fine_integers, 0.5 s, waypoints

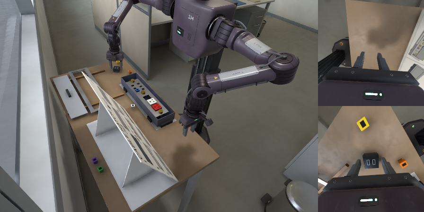R 380 -398 31, -1 0 -100, -80 61 0, 62. L 348 367 94, 0 0 -100, 100 0 0, 38. Base. Camera 841 774 830, -43 -58 -69, -83 55 6
38034,-39828,3054,13936,-28092,-9,6177,34811,36714,9427,-22212,-22192,43,3778,0,0,0

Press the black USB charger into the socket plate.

38066,-39801,3012,13928,-28078,-23,2177,34797,36700,9433,-22211,-22189,38,3778,11,-2,-1
